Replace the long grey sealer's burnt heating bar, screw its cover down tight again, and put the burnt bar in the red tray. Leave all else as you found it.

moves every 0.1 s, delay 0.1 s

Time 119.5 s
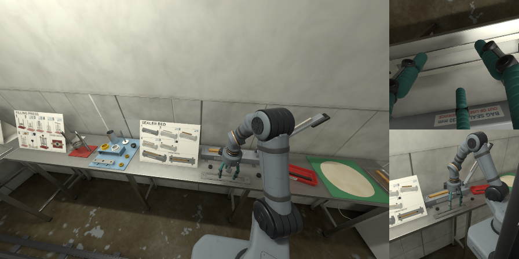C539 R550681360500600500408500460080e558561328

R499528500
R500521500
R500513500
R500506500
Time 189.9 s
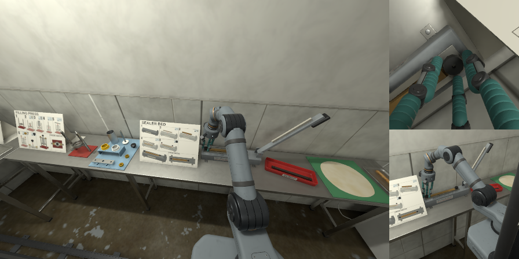C539 R522673409487599507403489479035e540579350

R500500500508440496500
R500500499507440496500
R500500500506441495500
R499500500505441494500
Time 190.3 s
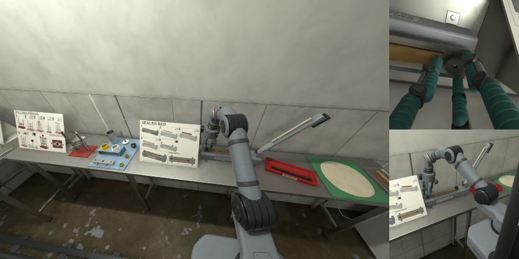C539 R522673409487599507446499416035e541579350

R499500500503440492500
R499500500502440491500
R499500501500441492500
R500501501499444493500
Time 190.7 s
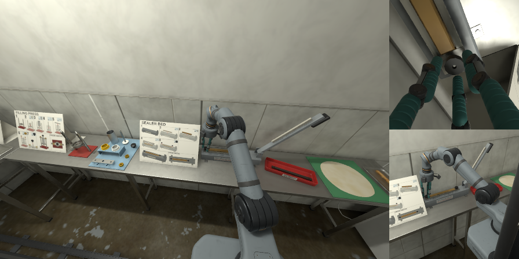C539 R522673409495600503542505409035e538585352

R500501500499465496500
hold
R500499500500498500500
hold
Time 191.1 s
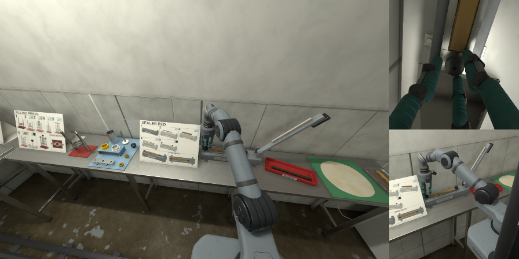C539 R522673409499600501575501434035e537587353

hold
R500500500500510501487
R500500500501521502500
R500500500501537504500
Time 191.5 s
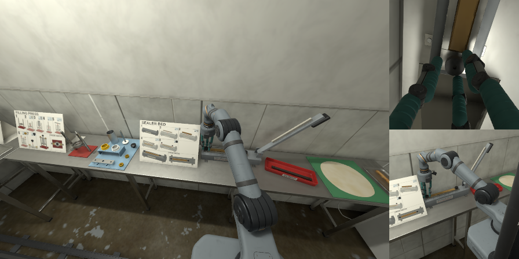C539 R522673409498600501569502427034e537586353

R500500499500552507500
R501500500499559508500
R501500500498560509500
R501500501496559508493
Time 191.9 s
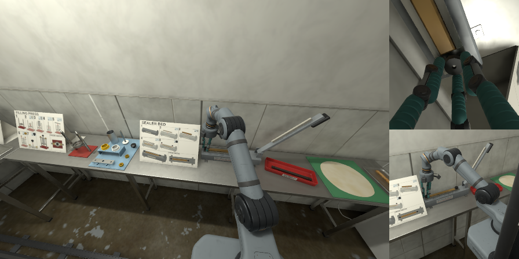C539 R521673409490599505500505400028e541581350

R501500501494559506504
R501499501493560505500
R500500501493559505500
R500500501492559505500
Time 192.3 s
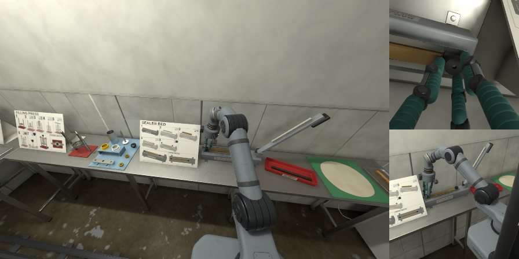C539 R522673409487599507422495437028e541579350

R500500501492559505500
R500500501492560505500
R501500501493560505500
R501499501492559504500
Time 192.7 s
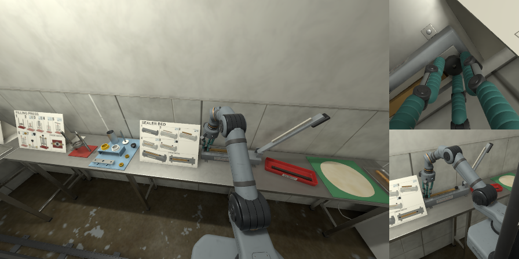C539 R522673409487599507403486521028e539579350

R501499501493555504500
R501499501496535503500
R500500501499513501500
hold
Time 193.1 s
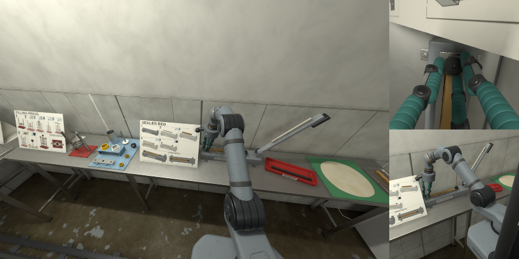C539 R522673409487599507436486575028e537579349

hold
R501500501501490500510
R501500501502479499507
R501500500505463498500
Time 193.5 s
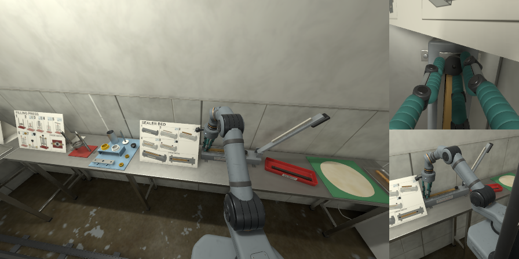C539 R522673409487599507429486569032e538579350

R499500499507448497500
R499499499508442496500
R500500500508441496500
R500501500507441496500
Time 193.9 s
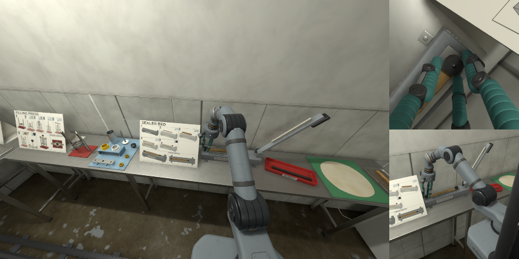C539 R522673409487599507401487501035e540579350

R500501500507440496500
R500500500508441496500
R501500500508441496500
R500500500507440495500
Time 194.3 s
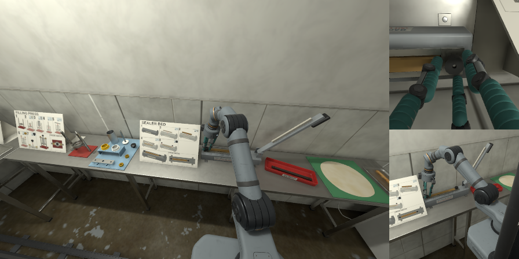C539 R522673409487599507437497423035e542580350

R500500500505440493500
R499500501503441492500
R499501501502441491500
R499501500500441492500
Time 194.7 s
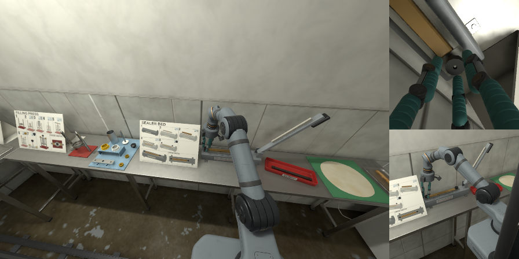C539 R522673409492600504520505402035e540584352

R499500500499444493500
R499500500499465496500
R500500500500487499500
hold
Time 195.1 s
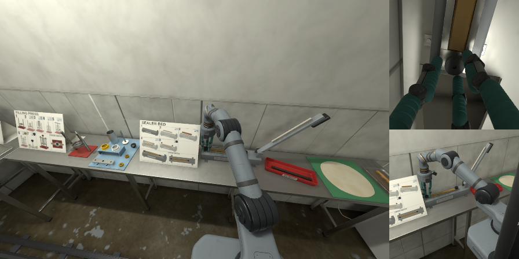C539 R521673409499600500574501433035e537587353

hold
R500500500500510501487
R500500500500521502500
R501500500501537504500
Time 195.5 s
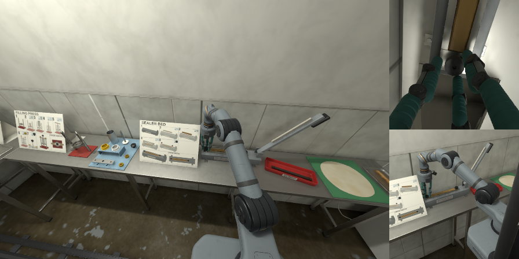C539 R522673409498600501569502428032e538586353

R501500500501552506500
R501500501499559508500
R501500501498560509493
R501500501496559508500
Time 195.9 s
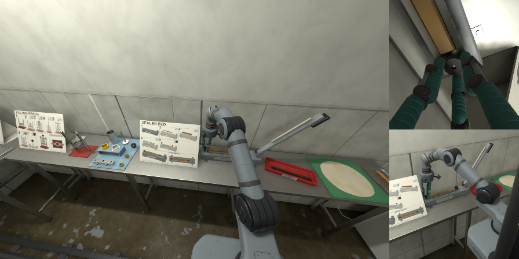C539 R522673409491599505500505400028e541581351

R501499501495559507500
R501499501493559506504
R501499501493560505500
R500500501492560505500
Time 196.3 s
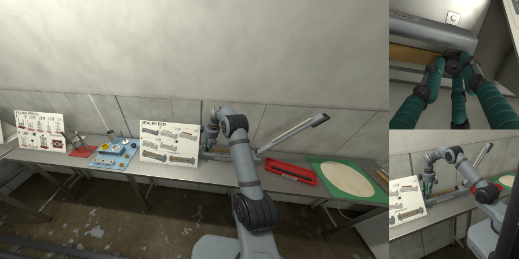C539 R522673409487599507423494437028e541579350

R500500501492559505500
R500500501492559505500
R501499501493559504500
R501499501493560504500
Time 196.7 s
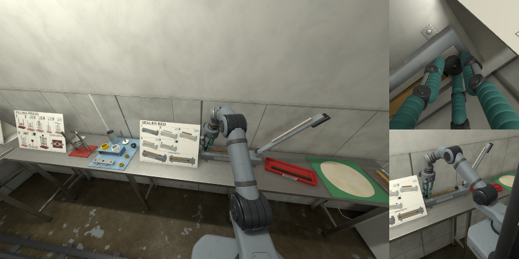C539 R522673409487599507403486520028e539579350

R501499501493556504500
R501499501495535503500
R501500501498513502500
hold
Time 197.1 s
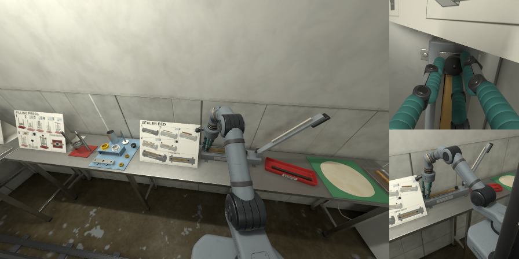C539 R522673409487599506435487575028e538579350

hold
R500500501501491500510
R501500501503479499507
R501500500505463498500
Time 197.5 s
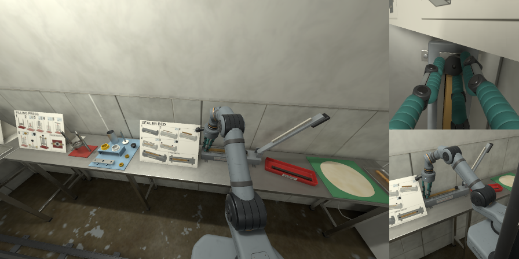C539 R522673409487599507430486570032e539579350

R499500499507449497500
R499500500508442496500
R500500500508440496500
R500500500507440496500
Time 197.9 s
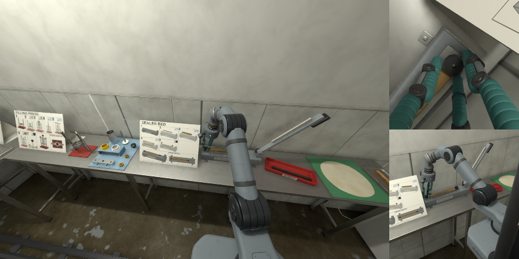C539 R522673409487599507401487501035e540579350

R500500500507441496500
R500500500508441496500
R500500500508441496500
R500500500506441495500
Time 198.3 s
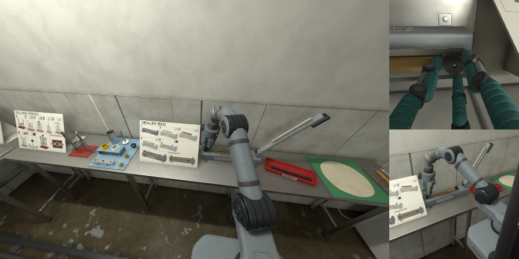C539 R522673409487599507437497423035e542580350

R500500500505441493500
R499500500503440492500
R499500500502441492500
R499501500500440492500
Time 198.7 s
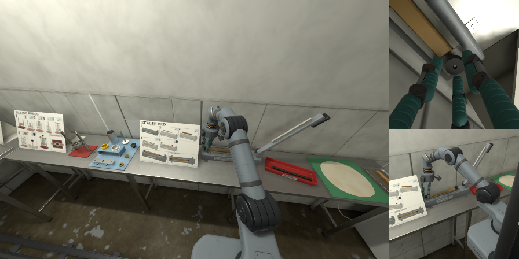C539 R522673409492600504521505402035e540584352

R500500500499444493500
R500500500499465496500
hold
R500500500
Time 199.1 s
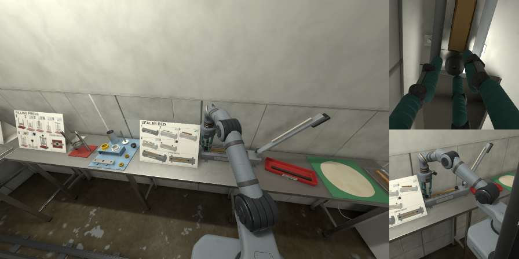C539 R522673409499600500575501434035e537588353

R500500500500500500500
hold
hold
R500500500500505500484
R500500500501513501500
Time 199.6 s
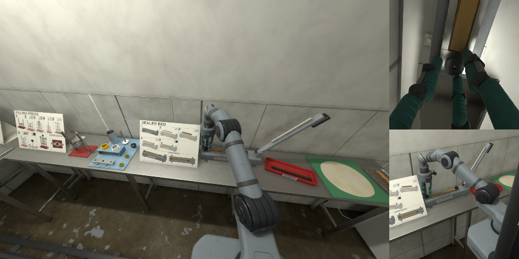C539 R522673409499600500576501435035e537588353

R500500500501530503500
R500500500501545506500
R501499501500546506500
R501499501499540506500
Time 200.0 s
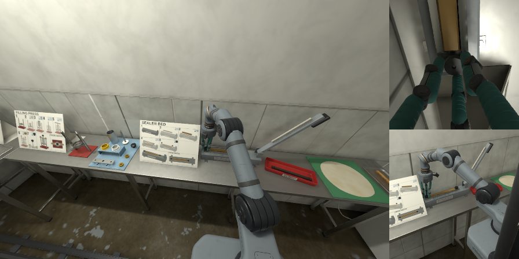C539 R521673409494600503535505406028e540584352

R501499501499536506500
R501499501499535506500
R501499501498536506500
R501499501497534505500
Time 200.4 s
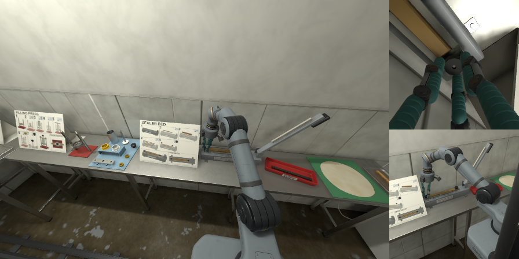C539 R522673409489599506482504402028e542581350

R501499501497526504500
R501499501498518503500
R501499501499514502500
R501499501499513502500
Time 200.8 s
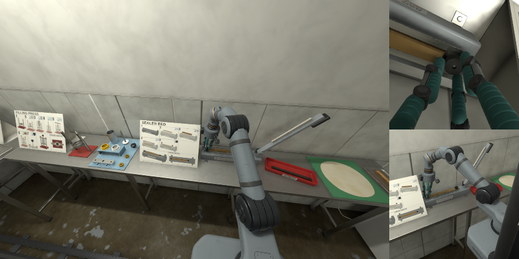C539 R522673409487599507453500412028e542580350

R501499501498513501500
R501499501498513501500
R500499501498513501500
R500500500500497500500
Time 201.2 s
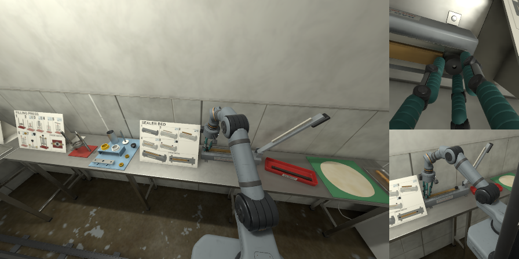C539 R522673409487599507438497421028e542580350

hold
R500500500501495500500
hold
hold
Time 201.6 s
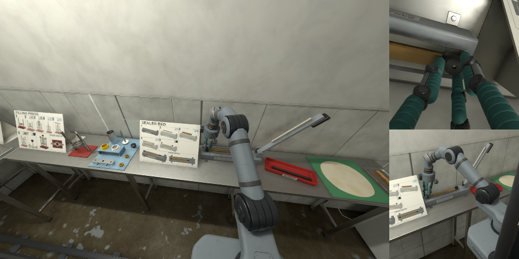C539 R522673409487599506440497420028e542580350

R500500500501499500514
hold
R500500500500499500500
hold
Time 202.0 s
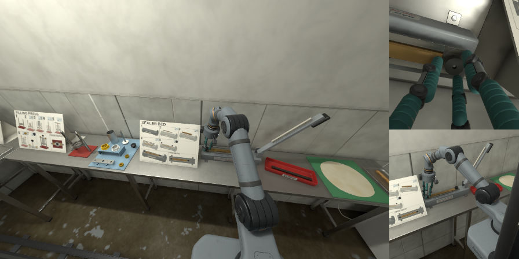C539 R522673409487599507440498420042e542580350

hold
hold
R501497500
R502489500500499500500
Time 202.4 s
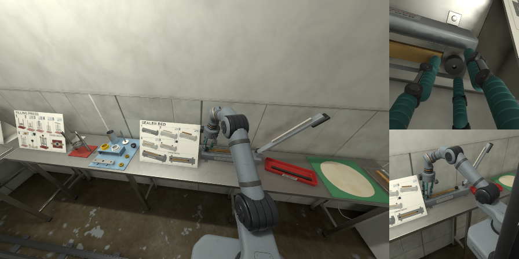C539 R522673409488599507441498420042e542580350

R509483500503496496500
R523483498509489486500
R535487497514483476500
R543490497514480470500
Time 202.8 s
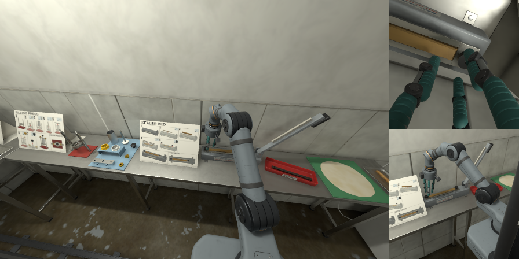C539 R531666409504598518454518413042e541571342

R546493497513479466500
R550494496507476466500
R556495495498472467500
R560497494489473476500
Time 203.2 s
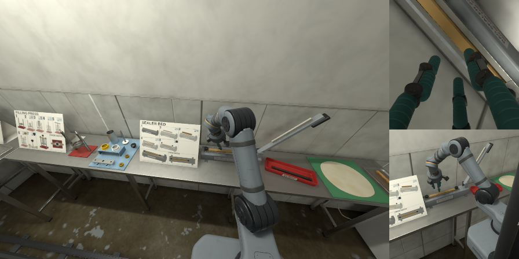C539 R550664408534587536495540409042e539565336

R554501493482476489500
R548502492479478498500
R540501493480480505500
R533501494481482511500
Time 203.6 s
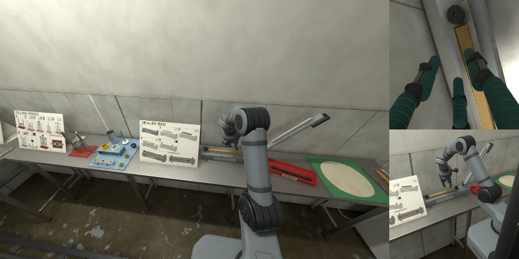C539 R572664405535590527534515407042e550564336

R528502495482483514500e546516510
R527503495483484515500e547525514
R527503495485483516500e544530516
R524504496488484515500e538531516
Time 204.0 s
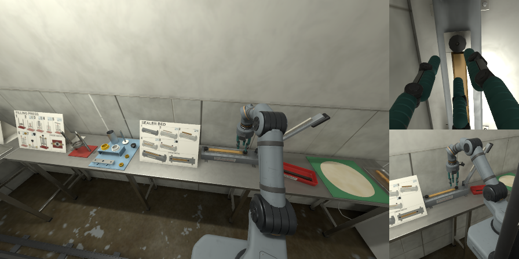C539 R585664403509599506557500418042e573574343

R515507497494489509500
R507508498498495503500
R502505499
hold
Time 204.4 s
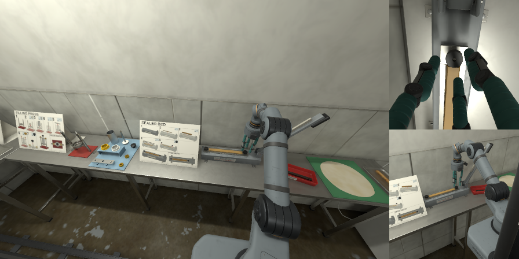C539 R590667402500600500565500424042e579580346

hold
hold
R499509500500500500494
R499517499
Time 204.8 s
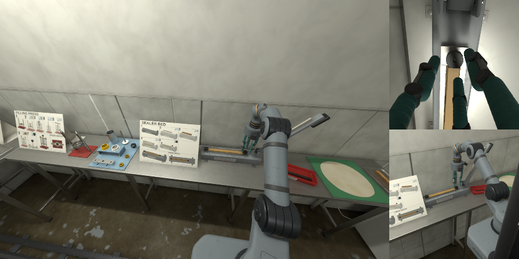C539 R590668402501600500565500424042e579580346

R500517500
R501511500
R500505500
hold
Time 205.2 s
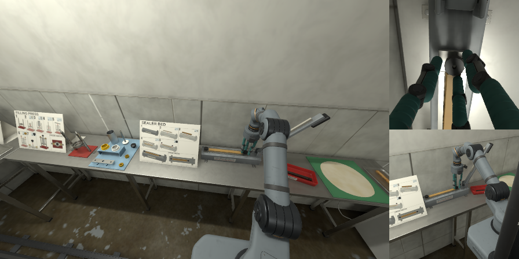C539 R590674402501600500565500424036e580582347

R500500500
hold
R500500500500500500483
R500500500500504500500
R500500500500512500500
R500500500500530500500
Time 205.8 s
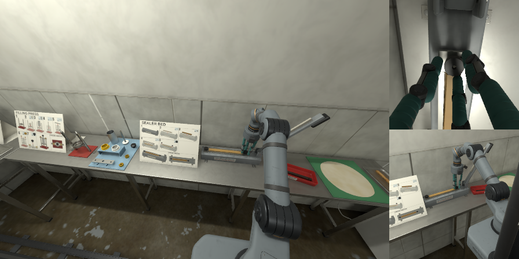C539 R590674402501600500561500421029e579582347

R500500500500547500500
R500500500500554500500
R500500500500556500500
R500500500500556500500
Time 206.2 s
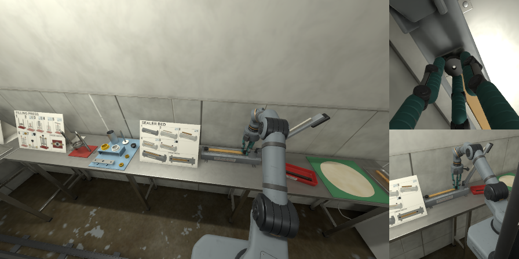C539 R590674402500600500509500400028e579582347

R500500500501556500500
R500500500501556500500
R500500500500556500500
R500500500500556500500
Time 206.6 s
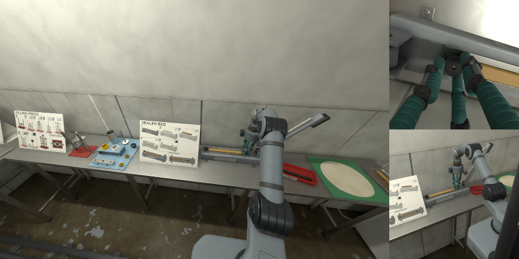C539 R590674402500600500425500434028e577581348

R500500500500556500500
R500500500500557500500
R500500500500557500500
R500500500500557500500
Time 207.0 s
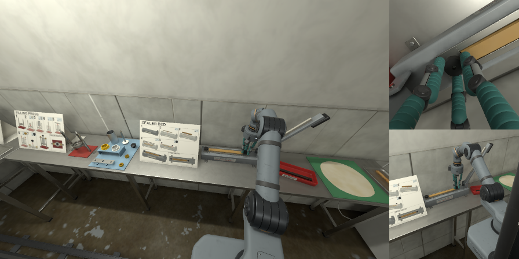C539 R590674402500600500401500511028e576581348

R500500500500554500500
R500500500500538500500
R500500500500522500500
R500500500500514500500
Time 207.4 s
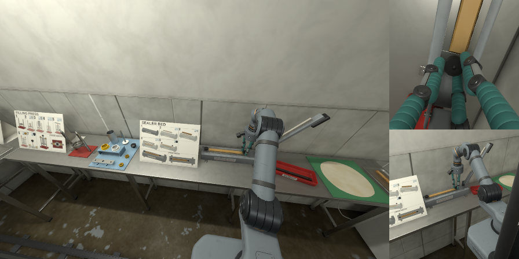C539 R590674402500600500425500567028e575581348

R500500500500513500500
R500500500500513499500
R500500500500513499500
R500500500500513500500
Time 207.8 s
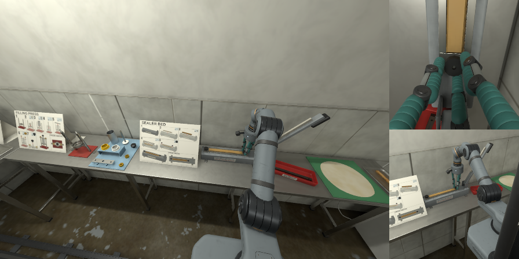C539 R590674402500600500441500581028e574581348

R500500500500513500500
R500500500500513500500
R500500500500499500500
hold
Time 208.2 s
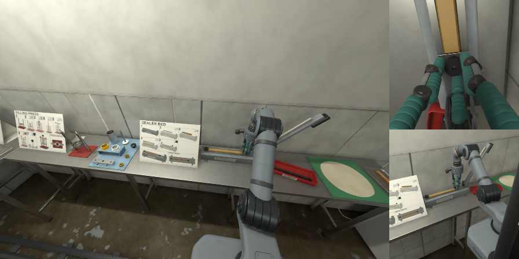C539 R590674402500600500454500589028e573581349

hold
hold
hold
R500500500500499500540
R500500500500499500540
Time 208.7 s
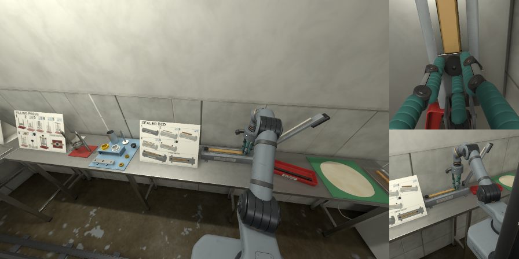C539 R590674402500600500450500587028e574581348

R500500500500499500540
R500500500500499500539
hold
hold
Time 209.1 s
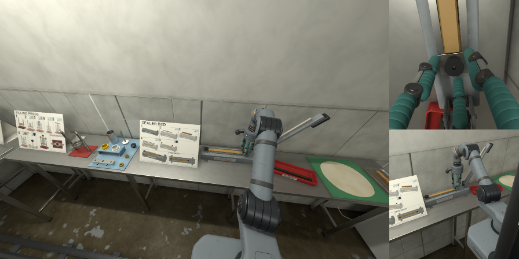C539 R590674402500600500449500586051e574581348

hold
hold
R500499500
R500493500
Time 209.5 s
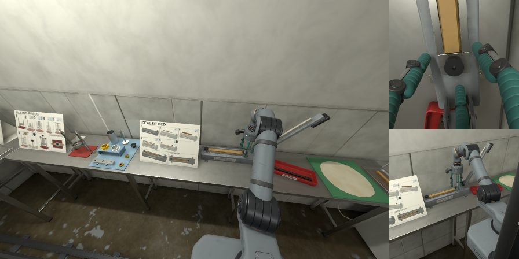C539 R590674402500600500449500586070e574581348

R500485500
R498473497506496498500
R496462494513490496500
R493456491519484493500
